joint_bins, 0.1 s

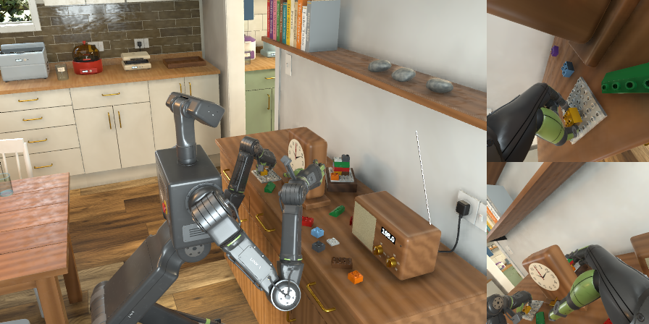R joints 32 26 -10 139 -125 67 -104, 409 -47 228, 10 95 -29, 97 -2 24, 96, tips 15 -12 123, 21 106 124, 4 106 125, -13 107 122, -28 104 102. L joints 27 -1 13 130 -25 -109 -41, 430 370 31, -4 53 -85, -100 -5 1, 16, tips 15 -24 124, 15 -65 126, 7 -45 63, -10 -43 56, -22 -42 51. Torso joints 330. Base. Camera -215 -1303 888, 28 87 -41, 95 -32 -2

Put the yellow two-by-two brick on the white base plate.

128 128 128 128 128 128 128 255 128 128 128 128 128 128 128 128 128 128 128 128 128 128 128 127 130 126 128 130 127 131 3 128 128 128 128 128 128 128 128 128 128 128 128 128 128 128 128 128 128 128
